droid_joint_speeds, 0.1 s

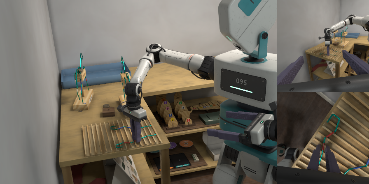R joints -48 102 32 112 -89 72 31, 373 -419 846, 0 0 -100, -2 -100 0, 16. L joints 14 21 6 135 -83 82 -24, 349 54 1089, 16 -98 -15, -98 -17 8, 128. Torso joints 336. Base. Camera 1200 683 1639, -57 -73 -37, -77 64 -7

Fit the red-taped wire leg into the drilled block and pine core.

[0.00, 0.00, 0.00, 0.00, 0.00, 0.00, 0.00, 1.00, 0.00, 0.00, 0.00, 0.00, 0.00, 0.00, 0.00, 0.00, 0.000, 0.000, 0.000, 0.00]
